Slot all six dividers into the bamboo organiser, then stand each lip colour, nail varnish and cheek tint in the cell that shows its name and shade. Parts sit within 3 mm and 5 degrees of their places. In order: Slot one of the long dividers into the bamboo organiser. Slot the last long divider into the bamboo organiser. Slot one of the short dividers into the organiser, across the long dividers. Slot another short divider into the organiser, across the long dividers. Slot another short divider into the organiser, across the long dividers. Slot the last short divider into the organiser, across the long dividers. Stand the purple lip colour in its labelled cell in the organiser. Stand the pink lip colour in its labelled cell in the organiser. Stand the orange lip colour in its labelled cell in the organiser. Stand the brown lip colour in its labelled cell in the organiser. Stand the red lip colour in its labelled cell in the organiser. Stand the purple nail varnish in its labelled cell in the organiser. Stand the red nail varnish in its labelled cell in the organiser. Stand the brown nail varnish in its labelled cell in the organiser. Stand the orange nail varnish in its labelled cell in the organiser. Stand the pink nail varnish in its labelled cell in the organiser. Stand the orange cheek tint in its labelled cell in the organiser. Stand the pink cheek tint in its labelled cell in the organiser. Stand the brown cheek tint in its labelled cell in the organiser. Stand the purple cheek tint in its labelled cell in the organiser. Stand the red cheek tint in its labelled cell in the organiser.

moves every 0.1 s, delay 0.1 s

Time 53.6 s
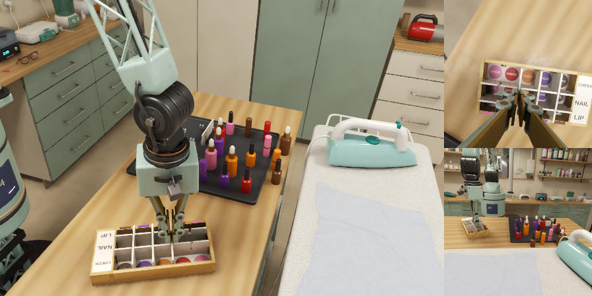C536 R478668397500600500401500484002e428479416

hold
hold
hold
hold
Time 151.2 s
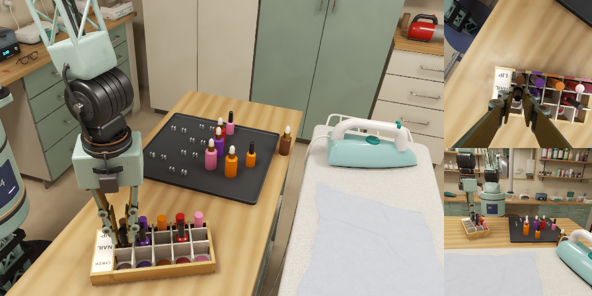C536 R452660392500600500599500515023e411467413

R500469501
R503460504500500500504
R510456513
R519459522
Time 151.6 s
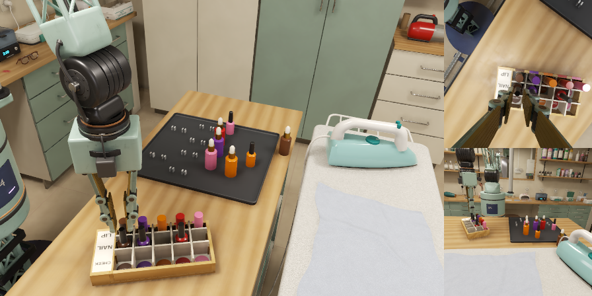C536 R452651392500600500599500515023e402460418

R528469532
R533478538
R536488542
R536494543
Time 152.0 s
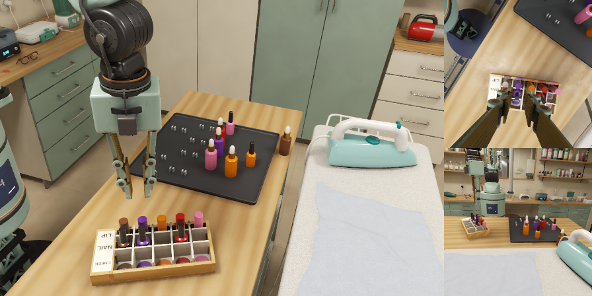C536 R462634404500600499599500515027e398454430

R537499543
R537503543
R537505544
R537506544
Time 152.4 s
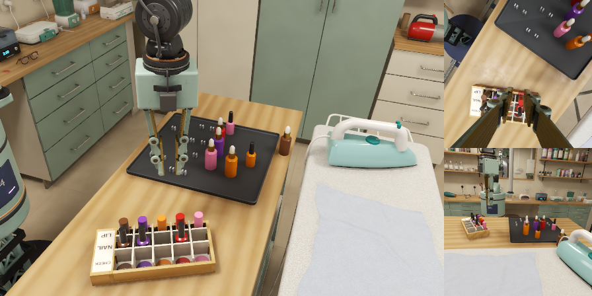C536 R478633422499600499599502515027e406457440

R537508544
R537508543
R537508543
R537508543
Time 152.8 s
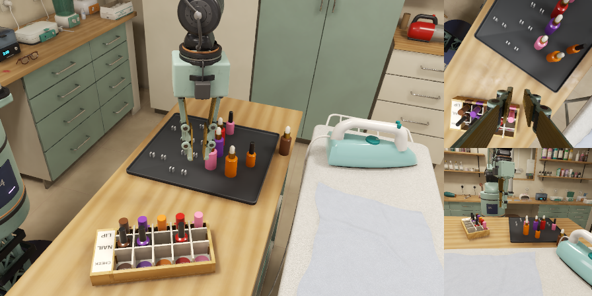C536 R493635440498600499599502515027e416463449

R537509544
R537509544
R537509543
R536509543
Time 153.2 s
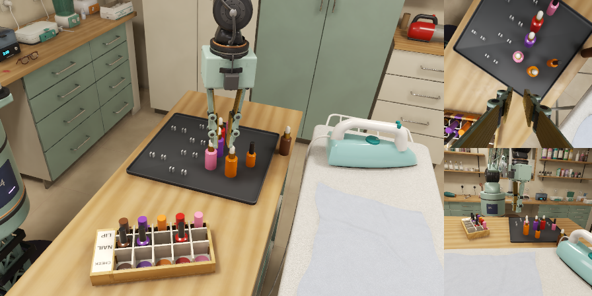C536 R509638458498600499599502515027e426470459

R536510542
R534510541
R531510536
R524509528
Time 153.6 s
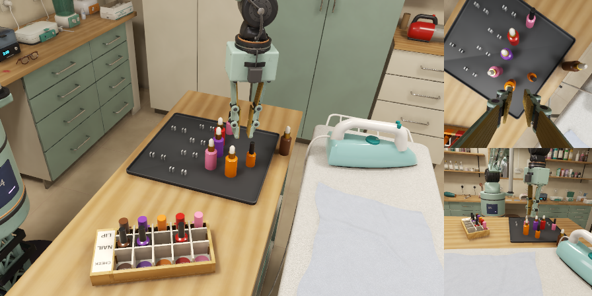C536 R524642475498600499599502515027e436480468

R515509517
R507510508
R502507503
hold
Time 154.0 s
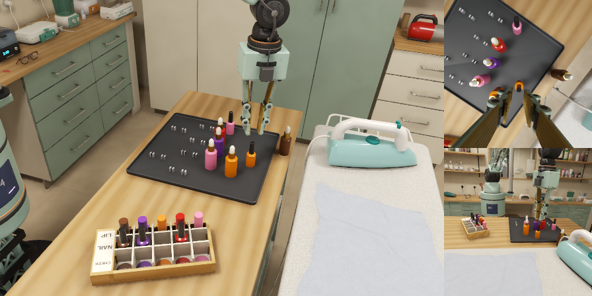C536 R531645483499600499599502515027e441485473

R500500500
hold
hold
hold
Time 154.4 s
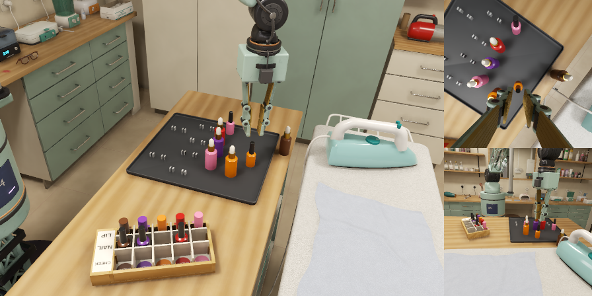C536 R531646484500600500599500516027e441485473

R501507500
R501515499
R501526499
R500532500
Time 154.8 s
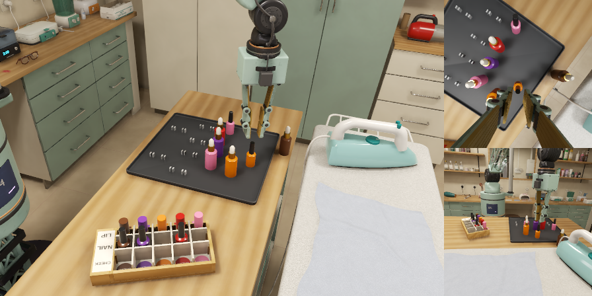C536 R531649484500600500599500516027e443487473

R500530501
R500520500
R499509500
R500504500
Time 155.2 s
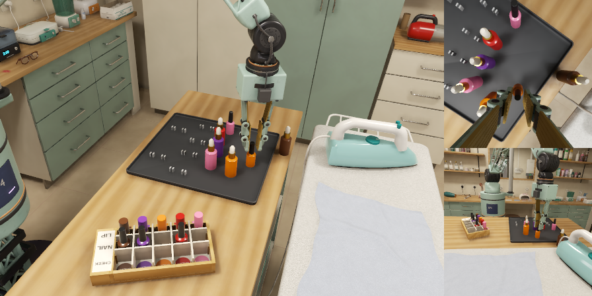C536 R531660484499600500599501515027e448493473

hold
hold
R500500500500500500483
hold
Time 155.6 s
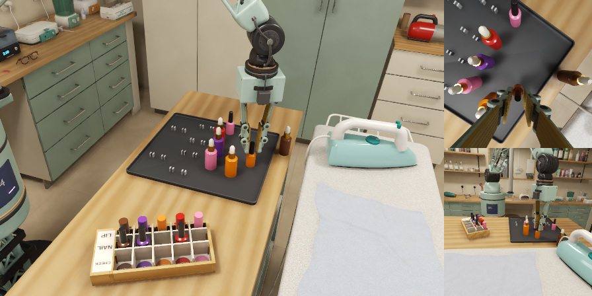C536 R531661483500600500599500515027e448493473

hold
hold
hold
hold
R500500500500500500494
R500500500500500500504
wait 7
R500492500
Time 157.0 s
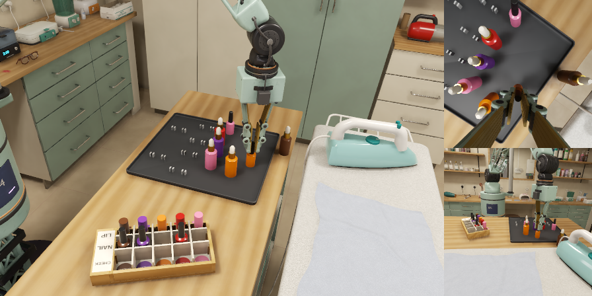C536 R531661484500600500599500515014e448493473

R500483500
R500468500
R499457498
R495449494
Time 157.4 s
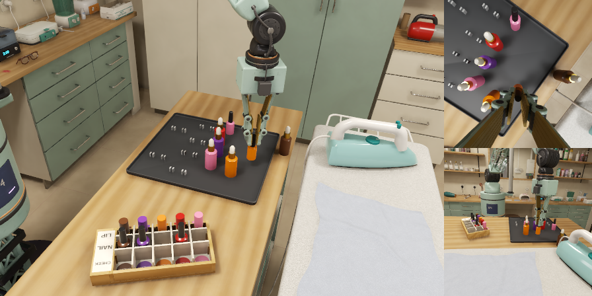C536 R531654484500600500599500515014e445489473

R492447487
R486453477
R480460468
R474471460
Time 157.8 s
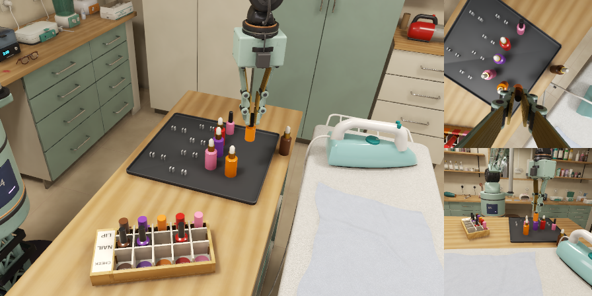C536 R526631477501600500599499516014e433477469

R471480455
R470489452
R469494452
R469499451
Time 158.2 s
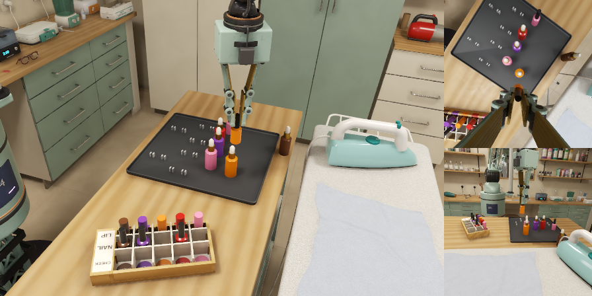C536 R514623458501600501599499516014e421467459

R469503451
R468504451
R468505451
R468504451
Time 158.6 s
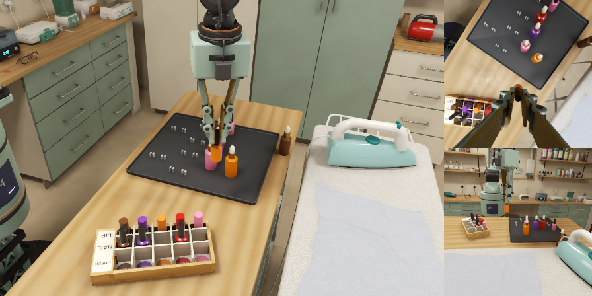C536 R503624440501600501599499515014e414461448

R469505451
R469505451
R469506451
R469507452
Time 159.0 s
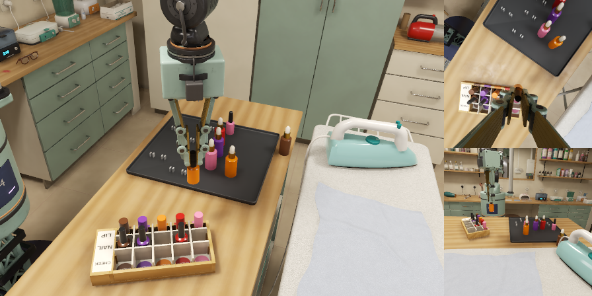C536 R489626420501600502599499516014e407458438

R470507454
R474506460
R479507467
R487508480
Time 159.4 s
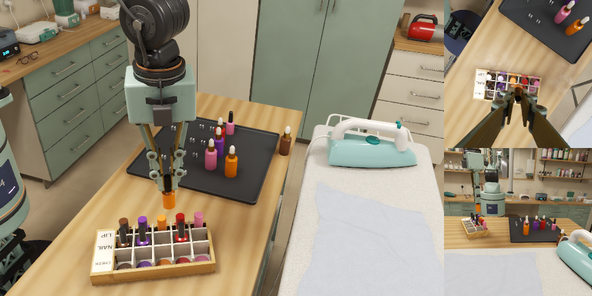C536 R476628400501600502599499516014e401457428

R494509490
hold
hold
hold
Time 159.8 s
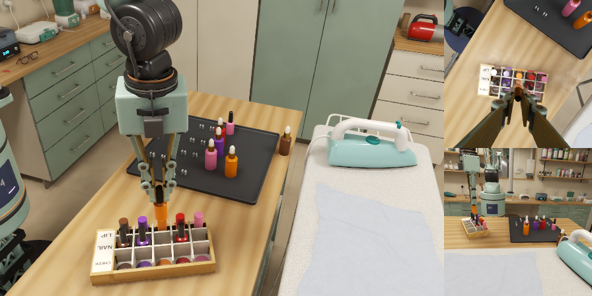C536 R473631396500600500599500515014e402457425

hold
R500507499
R500514499
R500527499
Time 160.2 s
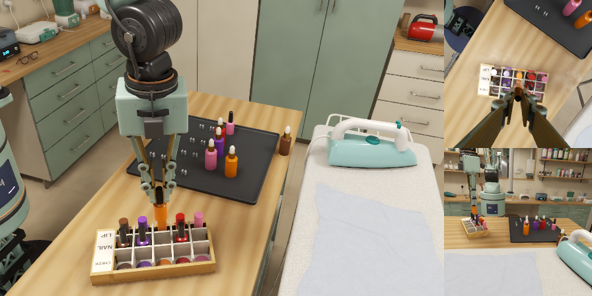C536 R473633396500600500599500516014e402458425

R499536500
R500539500
R500535500
R500530500
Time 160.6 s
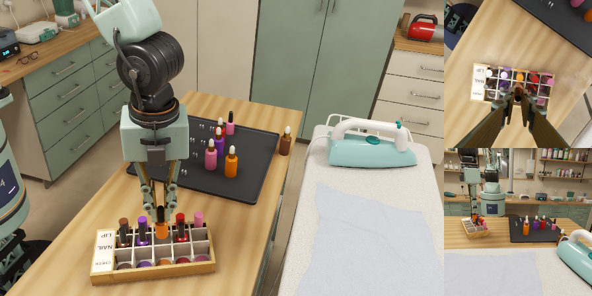C536 R473647395499600500599501515014e411464421

R500527500
R500522500
R500517500
R500510500
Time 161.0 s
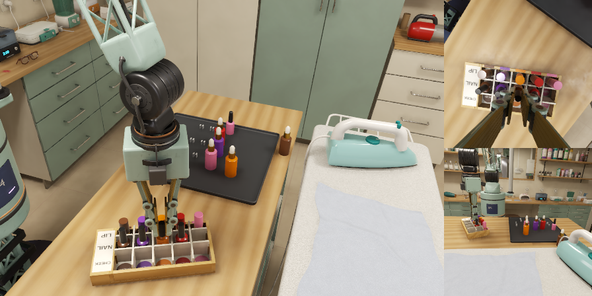C536 R473658395499600500599501515014e419471418

R500504500500500499510
R500501500500500500508
R500501500500500500500
hold
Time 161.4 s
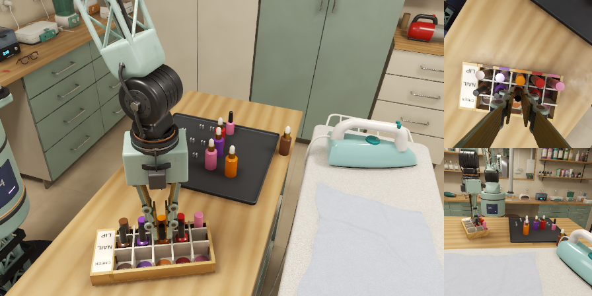C536 R473660395500600500599500515023e420472417

hold
hold
hold
hold
R500493500
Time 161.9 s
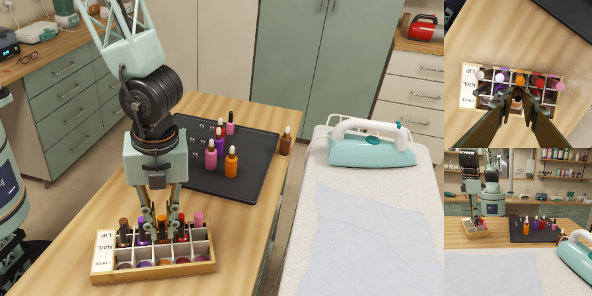C536 R473660395500600500599500515023e420472417

R500483500
R501469503
R503460509500500500504
R507461523
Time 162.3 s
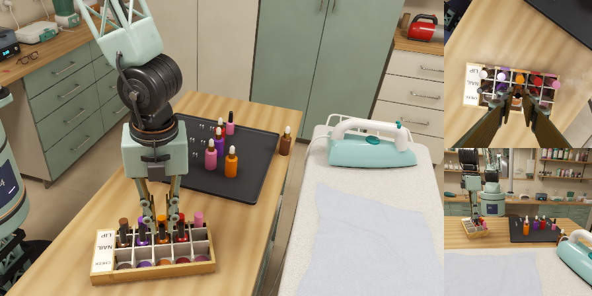C536 R473653396500600500599500515023e416468420

R511468538
R515480549
R516487554
R517493555
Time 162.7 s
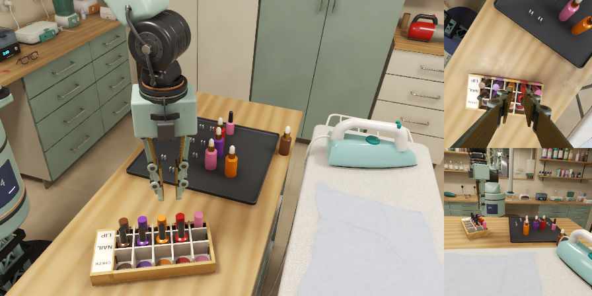C536 R477640407501600499599499515027e409461431

R517497555
R517498555
R517501555
R517503555
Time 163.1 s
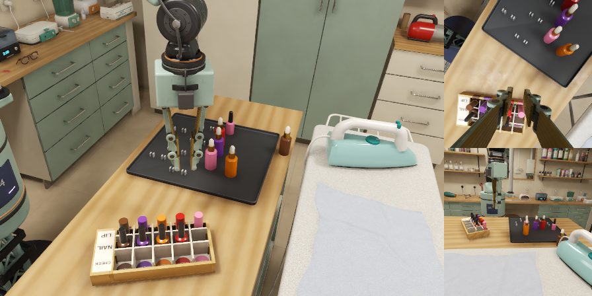C536 R485637433500600498599500515027e412460445

R517504556
R517504555
R516504555
R517504555
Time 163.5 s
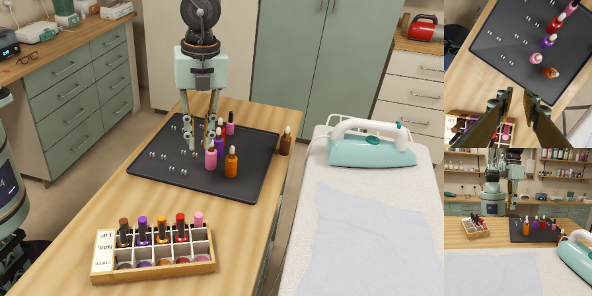C536 R491638453499600498599501515027e416463457

R517505556
R517505556
R517505556
R517505555
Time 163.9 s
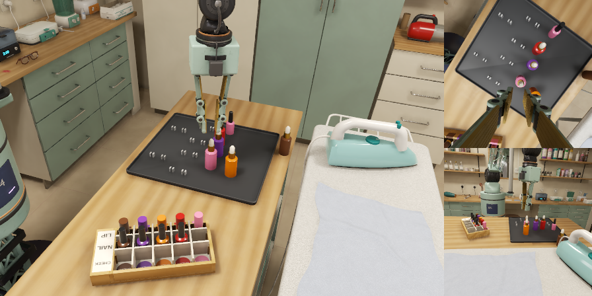C536 R498639476499600498599501515027e421467470

R517505555
R517505555
R517506555
R517507555
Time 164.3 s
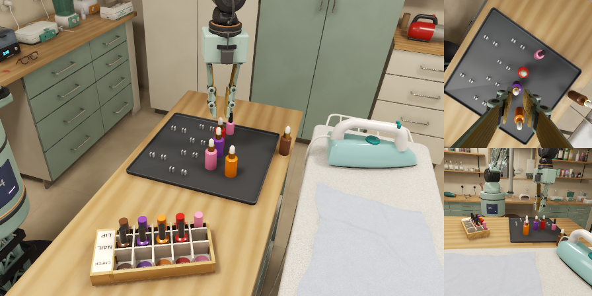C536 R506641502499600498599501515027e426473483

R516507552
R514507545
R511507536
R507508523
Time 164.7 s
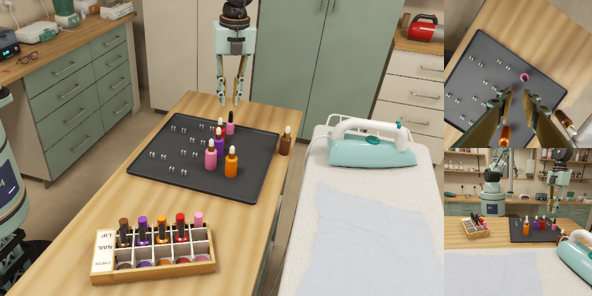C536 R513643521499600498599501515027e430480495

R504509512
R502506503
hold
hold
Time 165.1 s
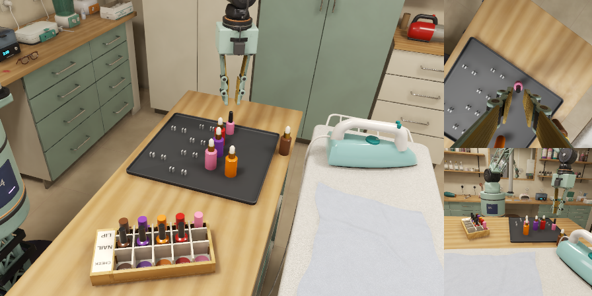C536 R515646529500600499599501516027e433483499

hold
R500504500
R500509500
R500518500
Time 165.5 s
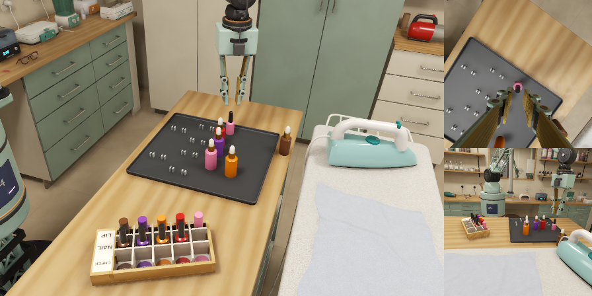C536 R515646529500600500599500515027e433483499

R500525500
R500527500
R499523500
R499517500
